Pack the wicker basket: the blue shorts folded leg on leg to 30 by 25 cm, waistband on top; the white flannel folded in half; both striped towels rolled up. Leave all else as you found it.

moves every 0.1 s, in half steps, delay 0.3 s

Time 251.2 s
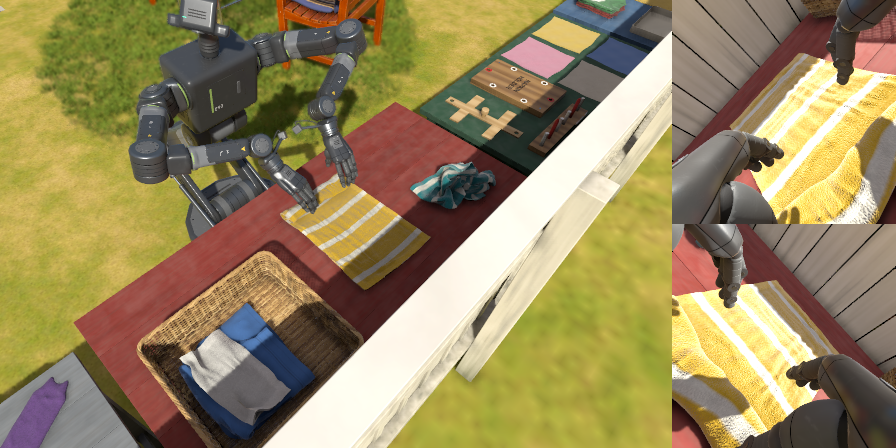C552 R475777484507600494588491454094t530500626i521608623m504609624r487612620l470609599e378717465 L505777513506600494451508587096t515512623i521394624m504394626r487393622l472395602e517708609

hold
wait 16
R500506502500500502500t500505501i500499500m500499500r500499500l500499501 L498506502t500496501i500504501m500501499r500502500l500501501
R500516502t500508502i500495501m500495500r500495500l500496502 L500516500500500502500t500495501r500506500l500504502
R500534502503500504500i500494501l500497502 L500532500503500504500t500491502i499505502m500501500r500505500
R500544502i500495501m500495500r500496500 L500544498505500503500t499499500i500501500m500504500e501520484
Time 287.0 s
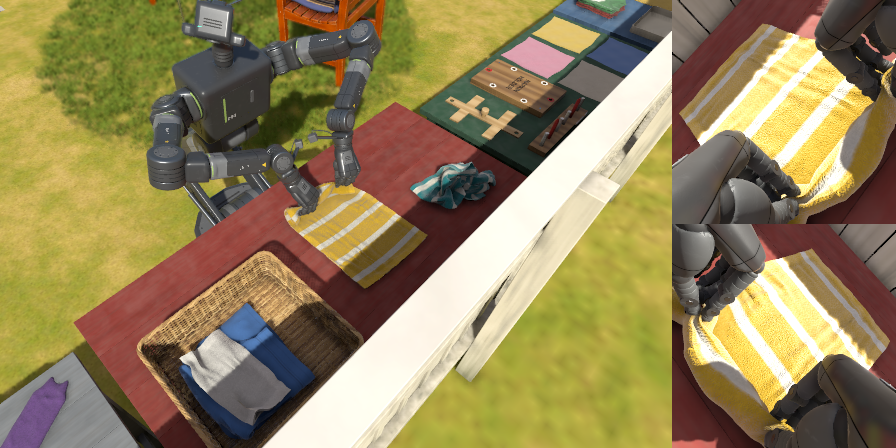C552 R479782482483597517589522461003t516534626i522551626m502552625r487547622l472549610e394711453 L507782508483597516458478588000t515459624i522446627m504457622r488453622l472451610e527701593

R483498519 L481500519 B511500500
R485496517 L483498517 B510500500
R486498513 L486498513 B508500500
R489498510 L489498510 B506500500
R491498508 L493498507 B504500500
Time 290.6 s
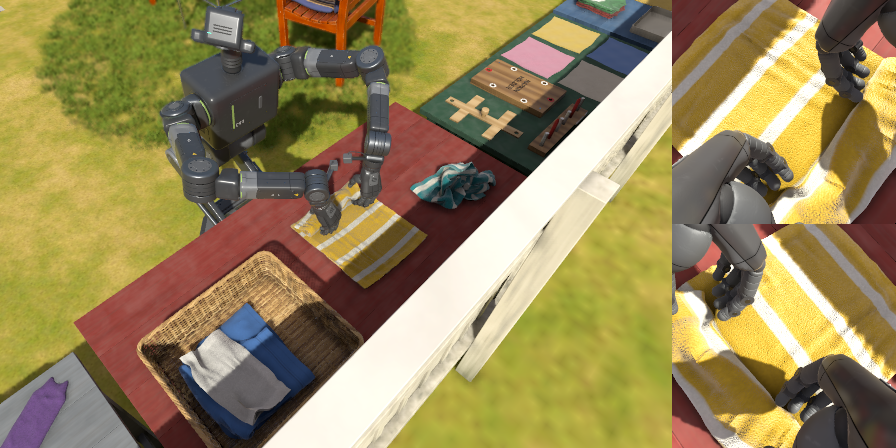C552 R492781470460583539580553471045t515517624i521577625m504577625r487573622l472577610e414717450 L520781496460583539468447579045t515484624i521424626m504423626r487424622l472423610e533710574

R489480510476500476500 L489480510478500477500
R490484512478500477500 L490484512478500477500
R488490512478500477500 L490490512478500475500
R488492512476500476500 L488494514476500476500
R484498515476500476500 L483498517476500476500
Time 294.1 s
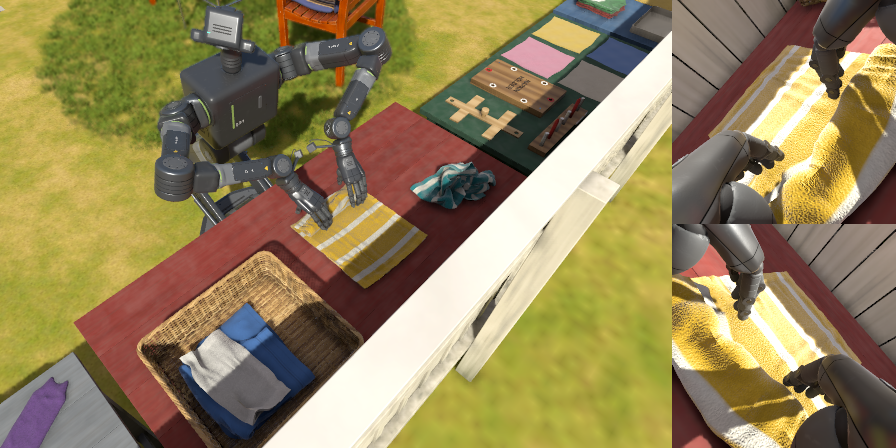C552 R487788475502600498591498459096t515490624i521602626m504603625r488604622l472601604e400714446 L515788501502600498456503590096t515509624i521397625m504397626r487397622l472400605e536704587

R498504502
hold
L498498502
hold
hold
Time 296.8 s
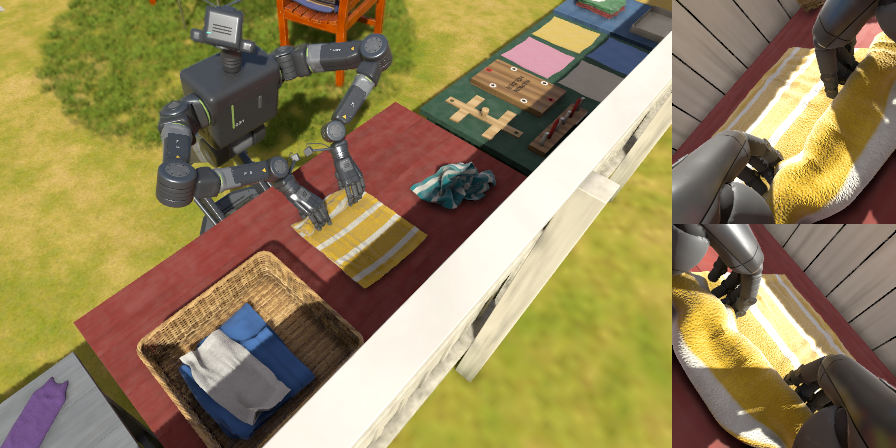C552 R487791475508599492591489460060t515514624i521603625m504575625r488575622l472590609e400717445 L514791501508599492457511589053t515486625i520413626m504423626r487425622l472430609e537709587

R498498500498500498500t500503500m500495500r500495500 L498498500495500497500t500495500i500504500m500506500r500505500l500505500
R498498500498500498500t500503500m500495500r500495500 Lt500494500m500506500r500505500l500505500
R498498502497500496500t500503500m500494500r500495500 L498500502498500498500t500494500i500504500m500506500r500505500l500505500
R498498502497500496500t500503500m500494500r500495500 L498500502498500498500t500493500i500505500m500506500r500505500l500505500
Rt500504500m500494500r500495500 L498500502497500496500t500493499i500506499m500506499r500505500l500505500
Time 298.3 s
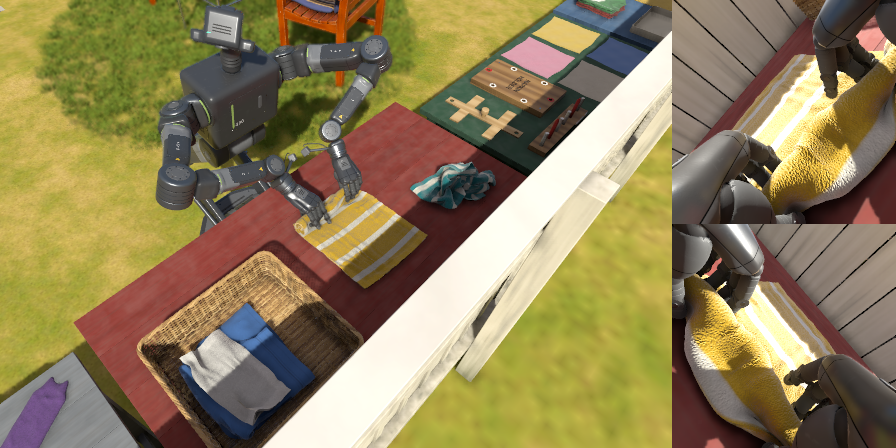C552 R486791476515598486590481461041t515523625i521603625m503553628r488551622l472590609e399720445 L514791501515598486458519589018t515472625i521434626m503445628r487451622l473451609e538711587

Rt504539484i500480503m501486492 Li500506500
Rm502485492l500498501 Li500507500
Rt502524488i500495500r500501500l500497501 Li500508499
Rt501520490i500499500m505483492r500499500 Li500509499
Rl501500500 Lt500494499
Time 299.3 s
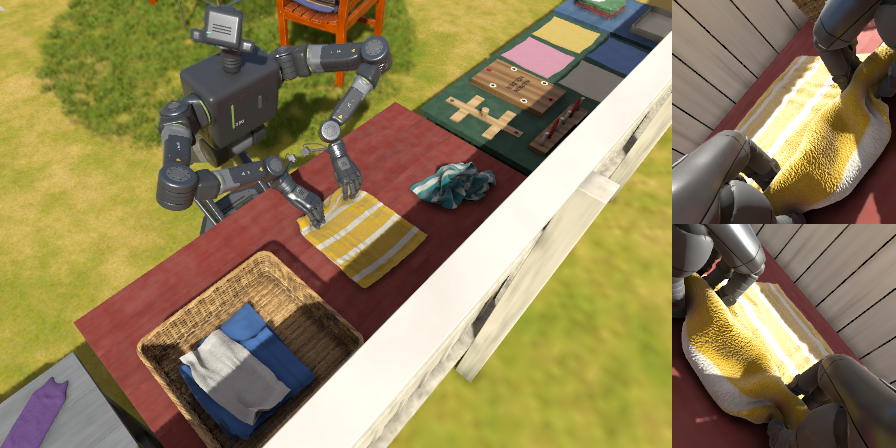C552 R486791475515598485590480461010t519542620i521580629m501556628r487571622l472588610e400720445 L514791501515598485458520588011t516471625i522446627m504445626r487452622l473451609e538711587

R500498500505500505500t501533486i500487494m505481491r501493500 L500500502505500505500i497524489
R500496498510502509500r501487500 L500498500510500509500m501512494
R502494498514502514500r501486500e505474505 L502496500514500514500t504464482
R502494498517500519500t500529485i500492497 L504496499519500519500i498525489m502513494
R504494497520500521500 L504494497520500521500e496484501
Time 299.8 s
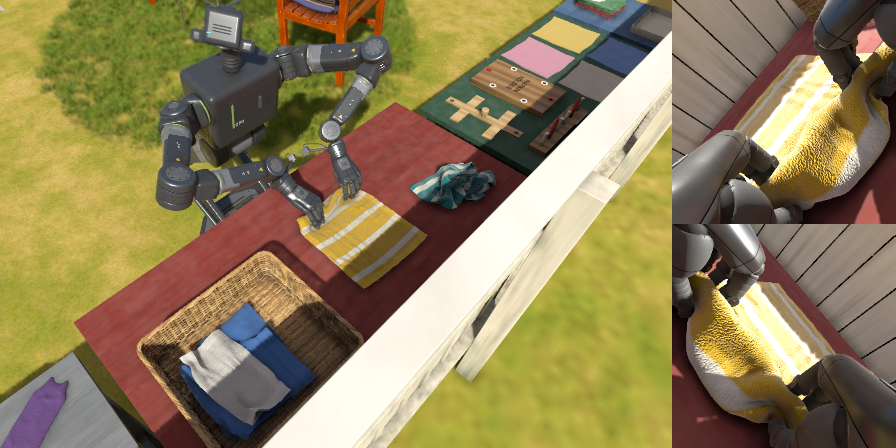C552 R486791475514598487590482461007t519545620i520577629m501556628r487569622l472588610e399720445 L514791501514598486458518589004t516465624i522445627m503446626r487452622l473451609e538711587

R504494499522500523500t499528484r500498499 L504494497522500523500e498492498
R504492499522500521500 L502494498522500523500t504463482i498525489
R504492497522500521500 L502494498522500523500
R502494498522502521500 L502492498522498521500m500512494
R502494498522502523500t499529483 L504492497522498523500t504461481m500512494
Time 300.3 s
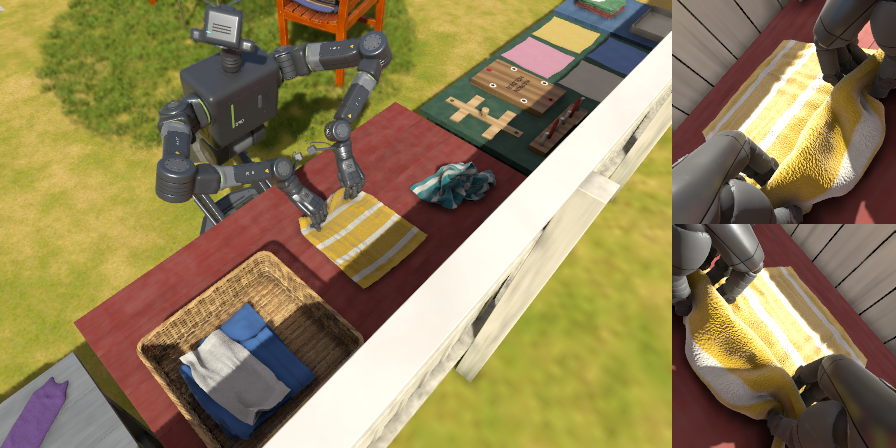C552 R487790475499600500591501459004t521549622i521575625m504560631r488556622l472588610e401713446 L514790501499600501456499590004t516465624i521446627m505447626r487452622l473451609e537707587

R502496498522500523500 L504494497522500523500
R504496497522500523500 L502496498522500523500i498525489m501512494
R504496497522500523500 L502496498522500523500
R504496497522500523500 L502496498522500523500
R502498498522500523500 L504498497522500523500t505459480m503512494
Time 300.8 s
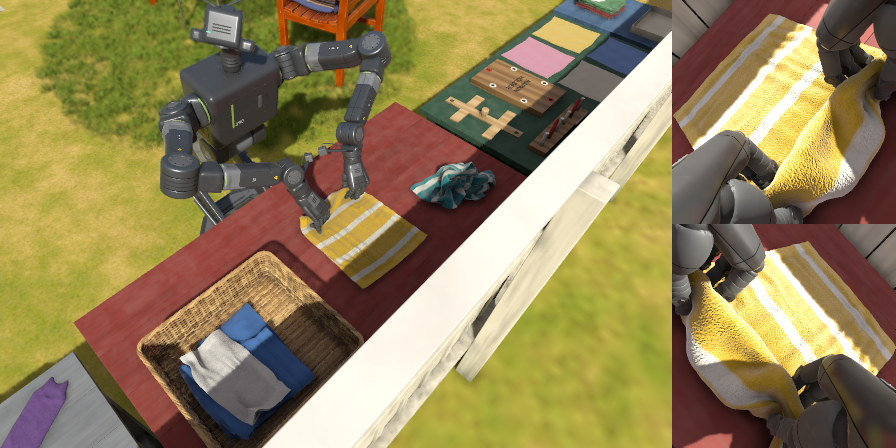C552 R487789475481597518589525462004t521548623i521575625m504560631r488556622l472588610e404712447 L515789501481596518458475587004t516466625i521447627m503448626r487452622l473451609e535706584

R504498497524500522500 L502498498522500523500
R504498497522500523500i500492499e534516508 L504498497522500523500
R504498497522502523500 L504498497522500521500
R502498500520500521500 L502498498522500521500i497523489e490522463
R500500500519500519500 L502498498517500517500
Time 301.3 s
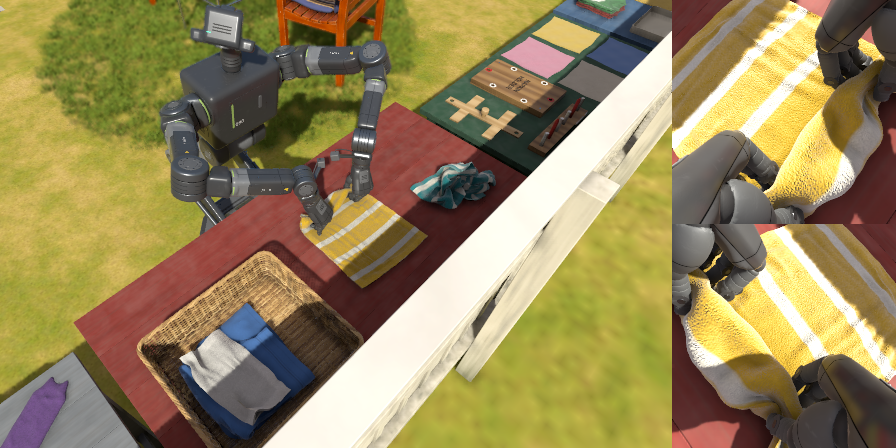C552 R487788475463586535582547469004t522548623i521574625m504559630r488556621l472588610e409716448 L515788501463586535465453581004t516467625i521448626m507449625r487452622l473451609e536711579

R498502500517500515500 L500500498514500514500
R496506501512502512500 L500500500510500509500
L500498500505500505500
R495508505
hold
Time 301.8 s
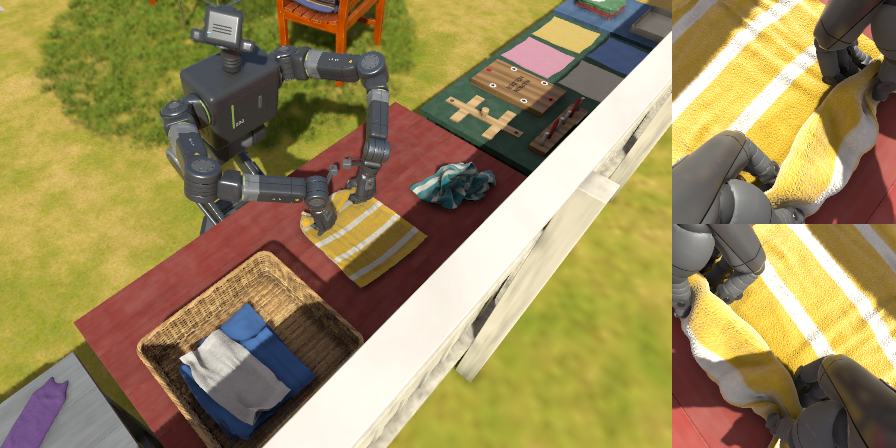C552 R488787474451574547574563477003t522548623i521574625m504559630r488555621l473587610e416719450 L515788500451573547474436572004t516468625i522449626m508450625r487452622l473451609e534716572

hold
R494506503500500500500m501479490 L498496500497500496500
R494502503495500495500t496517491i500496500m500488493r499506501 L500492500492500491500t502470488i498511495m497504497r499493502l498493502
R496496501490500489500t494487501i500504501m501509497r499518502l499505499 L500486500487500486500t499497498i500488501m497486501r498476502l497477503
R498488500485500484500t494465502i500509500m501524496r500528500l499502499 L502482500483500483500t499521500i500470500m497472501r498467501l499470501
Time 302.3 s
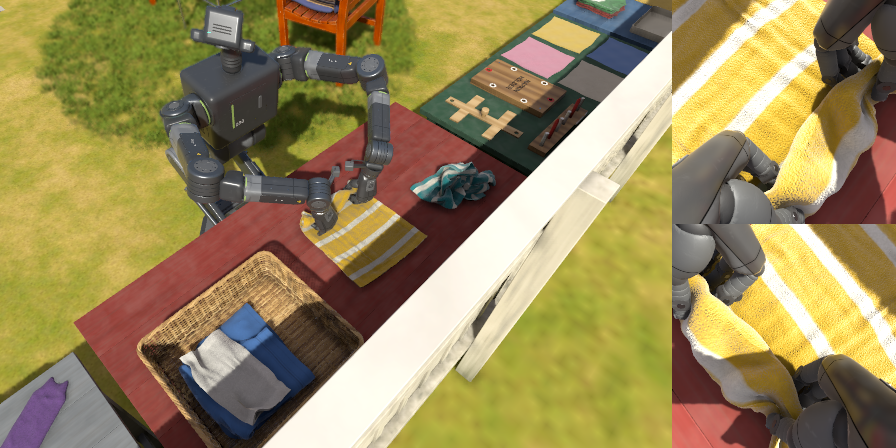C552 R488786474450572548572565477003t522548623i521574625m504559630r488555621l473587610e417720451 L515788500449571549476434571004t516468625i522449626m508450625r487452622l473451609e534717571

R502482498483500481500t494463503i500509500m502521497r499522499l500502499 L502480498481500481500t499528500i500470499m498473500r501472499l502472498
R502480498480500477500t496465499m502516497r500513499l500499500 L504480497478500479500t500526499i499478498r502485498l503483497
R503480495480500477500t499485499m502508499r500506499e475470496 L504480497478500477500t500510499m499489499r502493498l502491498e498464525
R503480495478500477500t500495500 L506480497478500477500t500501499i500498499
R503478495478500477500 L504478497478500477500m500497500
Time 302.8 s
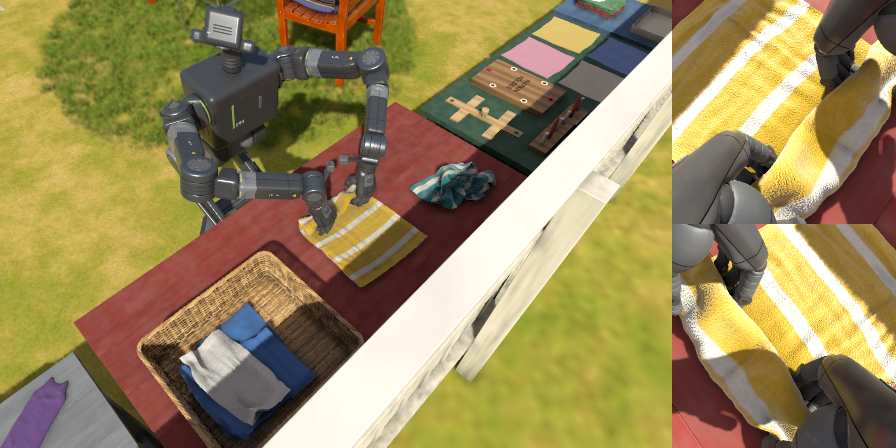C552 R489785474457581540578556472044t516522625i521583625m502578626r487581622l472589609e413717449 L516786499457581541469444577044t515483625i522423627m505425626r485421623l471421611e535713575

R502476498478502477500 L504476497478500477500t500499500
R502472498478502477500t500501500 L502472498478500477500
R500470500478500477500 L500470500478500477500
R498474502478500479500 L498474502478500477500
R498478502478500479500 L498478502478500477500
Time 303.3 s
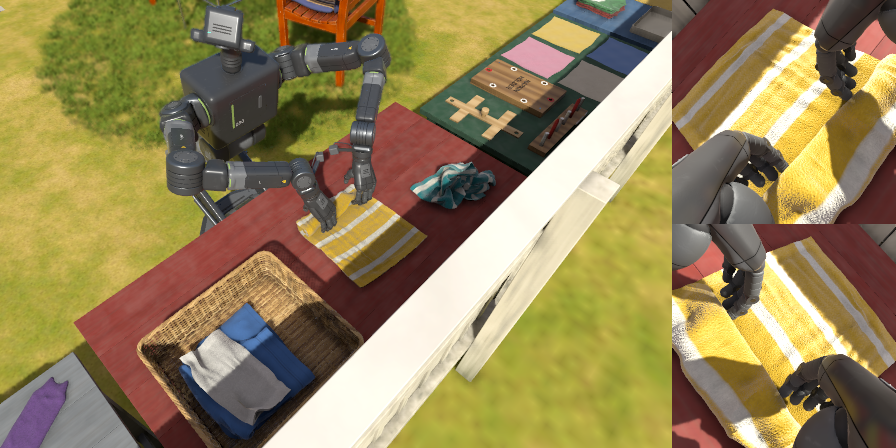C552 R490781472474593525587534464063t515507625i521586626m504586625r487586621l472588609e406710449 L518781498474593525461466585062t515492624i521415625m504414626r487414621l473412609e534705581

R495484505478500479500 L497484505478500479500e495478517
R493488505478500477500e482486501 L493488507478500479500e494480515
R489490510478500477500 L490490512478500477500
R488492512478500477500 L486490513478500477500
R485494517478500479500 L484494515478500479500
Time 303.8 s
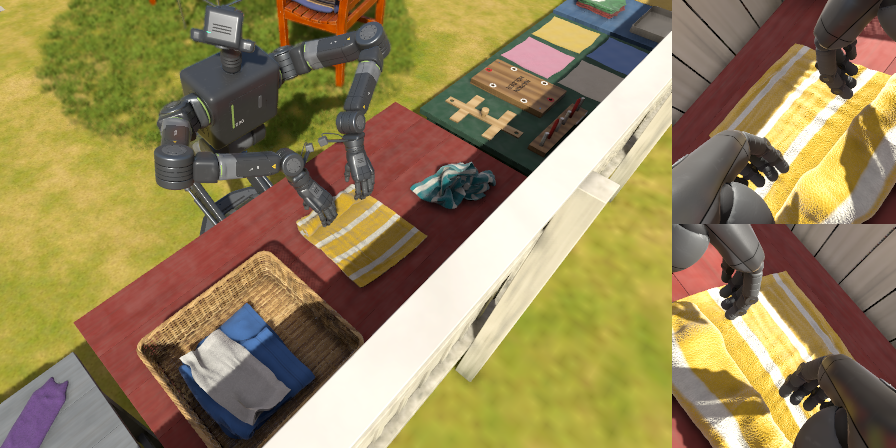C552 R491776471493600506591509460063t515508625i521586626m504586625r487587621l472588609e400704449 L519776497493600506456492590062t515492624i521415625m504414626r487414621l473412609e533697588

R485496517481500481500 L484496515481500481500
R486496514483500485500 L486498513485500484500
R489498510488500488500 L491498510488500488500
L495498505
hold
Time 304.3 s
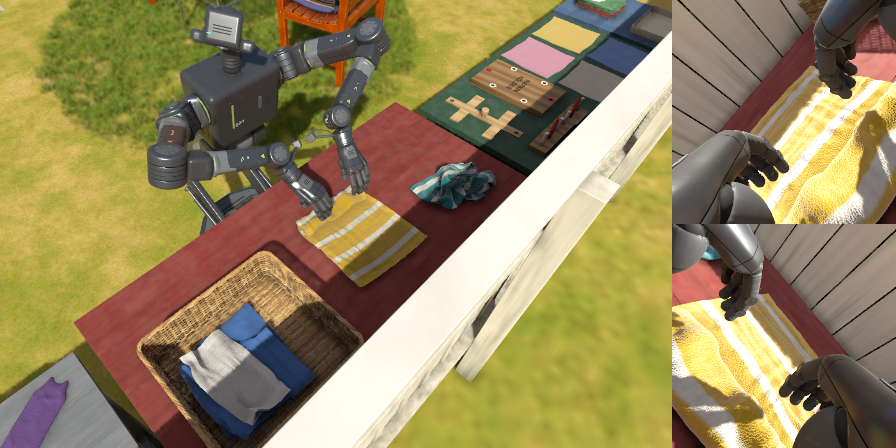C552 R488775473511599489590485460063t515508625i521586626m504586625r487587621l472588609e397705448 L516775500511599489457515589062t515492624i521415625m504414626r487414621l473412609e534698591

hold
L498498502
hold
R497508505497500496500 L497508505497500496500
R493524507492500491500 L493526507492500491500e506522487
R491542510488500488500 L489542510490500488500e511538482
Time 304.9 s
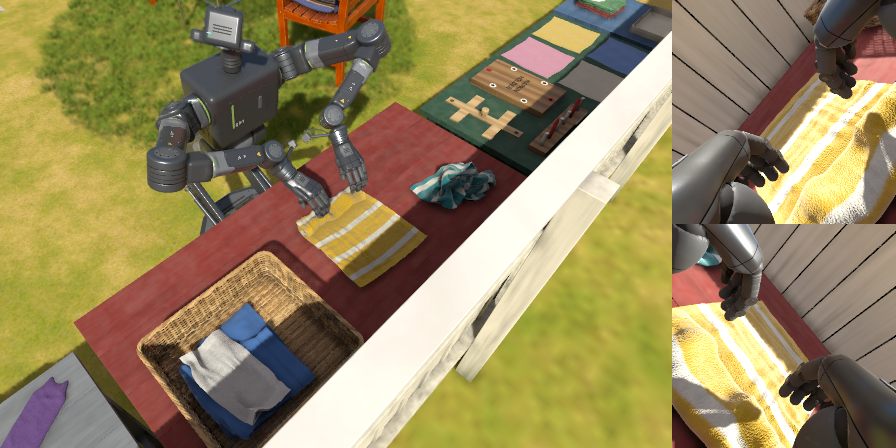C552 R488775474515598485590480461063t515508625i521586626m504586625r487587621l472588609e397706447 L515775500515598485458520588062t515492624i521415625m504414626r487414621l473412609e535699592

R493548507488500488500e517540493 L491548508488500488500e512546478
R495550507490500491500 L493550507490500491500
R497544505493500493500 L495546505491500493500
R495540505495500495500 L495538505495500495500
L498520502
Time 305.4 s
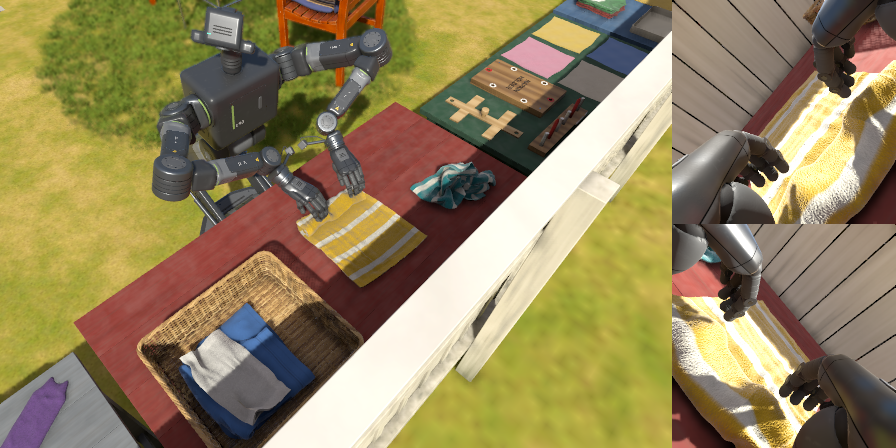C552 R487783475522595479588471462063t515508625i521586626m504586625r487587621l472588609e399712446 L514783501522595479459528587062t515492624i521415625m504414626r487414621l473412609e537706589

R498504500 L500504500
hold
hold
hold
hold
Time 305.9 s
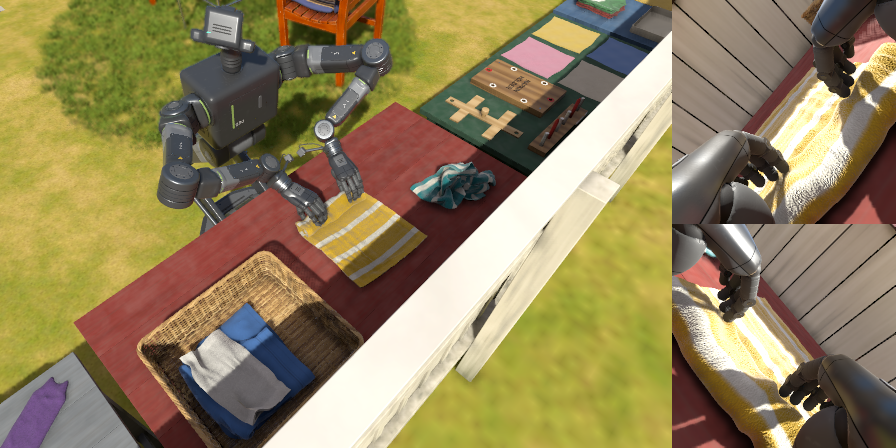C552 R487789475525594476587467463063t515508625i521586626m504586625r487587621l472588609e401719445 L514789501525594476460532586062t515492624i521415625m504414626r487414621l473412609e538713587

R500498500
hold
R500498500
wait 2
Rt500504500i500496500m500495500r500495500l500495500 Lt500494500i500506500m500505499r500505500l500505500
R500500500
Rt500504500i500496500m500495500r500495500l500496500 Li500506500m500505500r500505500l500504500
Rt500504500i500495500m500495500r500495500l500495500 Lt500496500i500505500m500504500r500505500l500504500
R498498502t500504500m500495500r500495500 Lt500496500i500504500m500504500r500505500l500504500
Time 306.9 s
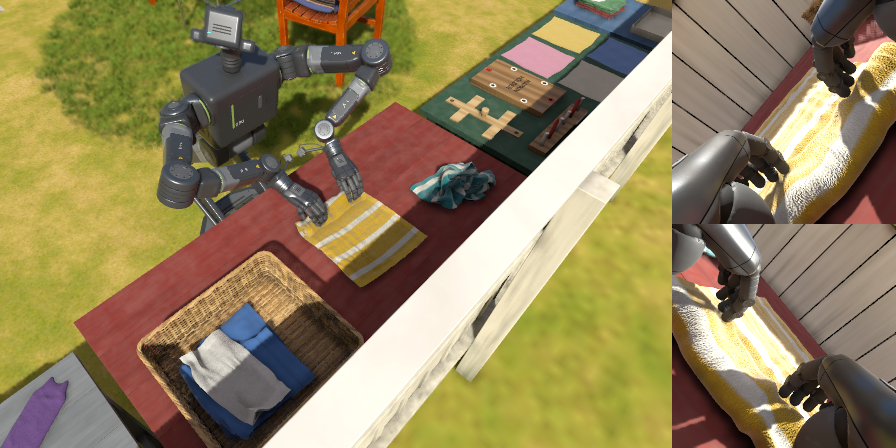C552 R487789475525594476587467463059t515510625i521584626m504583625r487584621l472585609e401719445 L514789501525594476460532586057t515489624i521418625m504417625r487416621l473415609e538713586

Rt500504500i500495500m500495500r500495500l500496500 Lt500496500i500505500m500505500r500505500l500504500
Rt500504500i500495500m500495500r500495500l500495500 Lt500496500m500505500r500505500l500504500
Rt500504500i500494500m500495500r500495500 Lt500496500i500504500m500504500r500505500l500504500
Rt499505500i500494500m500495500r500496500l500495500 Lt500496500i500504500m500505500r500505500l500504500
Rt499505500i500494500m500495500r500496500l500495500 Lt500496500i500504500m500504500r500505500l500504500
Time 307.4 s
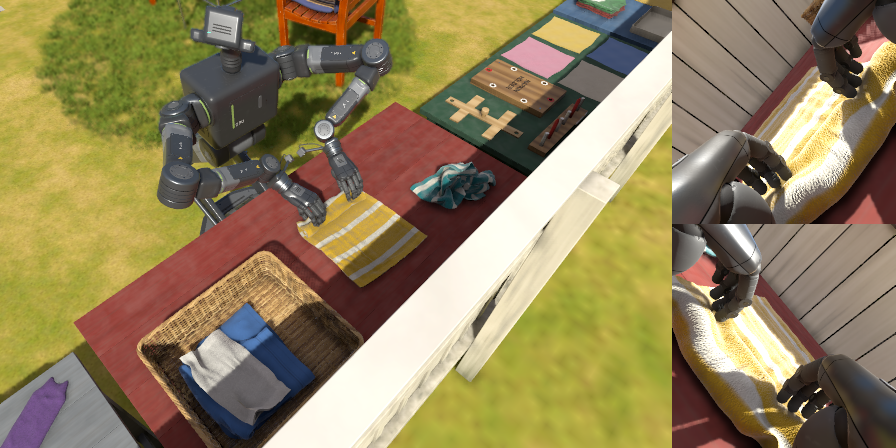C552 R487789475525594476587467463045t516516625i521576626m504575625r487575621l472577609e401719445 L514789501525594476460532586042t515482624i521426625m504425625r487425622l473422609e538713586

Rt500505500i500494500m500495500r500496500l500495500 Lt500496500i500504500m500504500r500505500l500504500
Rt500505500i500494500m500495500r500496500l500495500 Lt500496500i500504500m500504500r500505500l500505500
Rt500506500i500493500m500495500r500496500l500495500 Lt500496500i500504500m500504500r500505500l500505500
Rt500506500i500493500m500495500r500496500l501494500 Lt500496500i500504500m500504500r500505500l500505500
Rt500506500i500493500m500494500r500496500l501494500 Lt500495500i500504500m500504500r500505500l500505500
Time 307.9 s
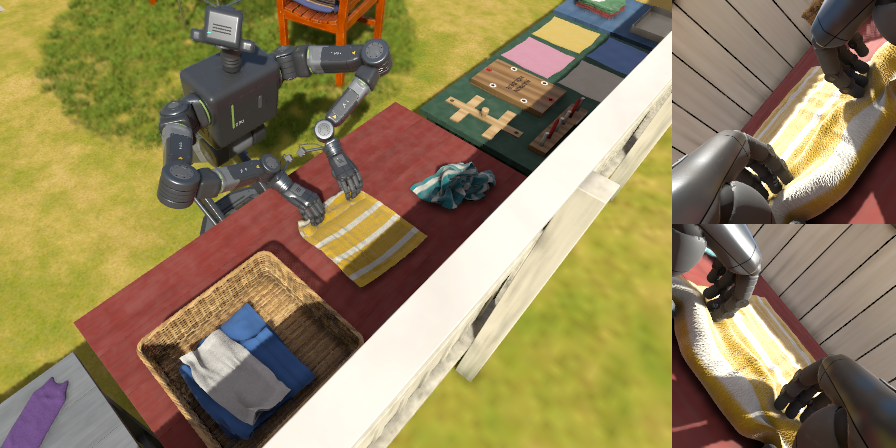C552 R487789475525594476587467463030t515522625i521567626m504567625r487569621l472569609e401719445 L514789501525594476460532586030t515477624i521431625m504432625r487433622l473429609e538713586

Rt500506499i500492499m500494499r500496500l500494500 Lt500495500i500504500m500504500r500505500l500505500
Rt500506499i500492499m500494499r500496500l500495500 Lt500495500i500505500m500505500r500505500l500505500
Rt499506499i500492499m500494499r500496500l500495500 Lt500495500i500505500m500505500r500505500l500505500
Ri500492499m500494500r500496500l500494500 Lt500494500i500506500m500505500r500505500l500506500
Rt499506500i500491499m500494500r500496500l500494500 Lt500494500i500507500m500505500r500505500l500506500
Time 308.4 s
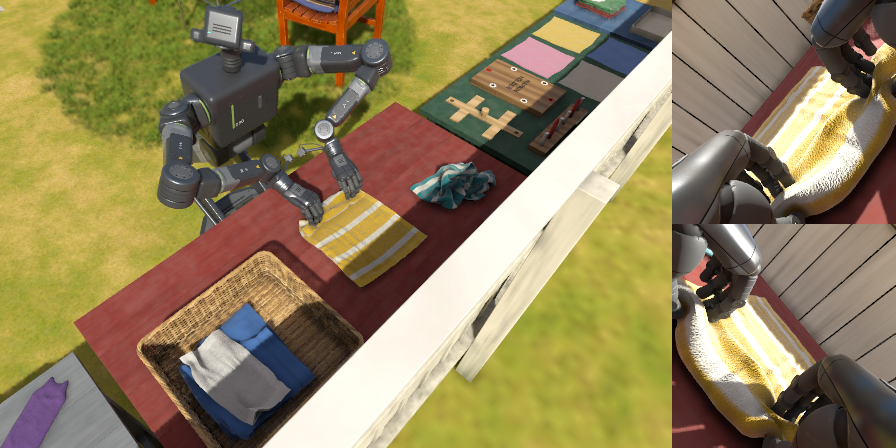C552 R487789475525594476587467463017t516529625i521560626m504561626r487563621l472561609e401719445 L514789501525594476460532586020t515471625i521435625m504437625r487440622l472436609e538713586

Rt500501500i500497499m500493499r500496500l500494500 Lt500493499i500508499m500505499r500505500l500506500
Ri500498498m500492498r500495500l500494500 Lt500491499i500509499m500506500r500505500l500506500
Rm500491498r500495500 Lt500496499i500505499m500506500r500506500l500506500
Rt500512497i500492497m500495497r500494500 Lm500507499l501505500
Rt502526492i499483495m501493496r500492500 Lm500508498
